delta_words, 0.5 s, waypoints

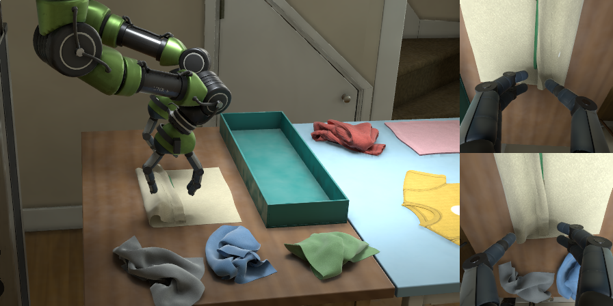R -103 712 1456, -4 100 1, 98 3 18, 66, tips 0 -42 145, 12 41 147, -12 41 147. L -133 710 1662, 1 100 -3, -98 0 -18, 26, tips 0 22 145, 12 -21 146, -12 -21 146. Base. Camera 788, 1 39 92, 100 -4 0

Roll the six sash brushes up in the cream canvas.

R left 9 away 14 tipaway 6 open 26t500487500i500513500m500513500 L right 51 near 17 tipnear 8 tipright 10 open 1t500500500i500501500m500500500 B500500500
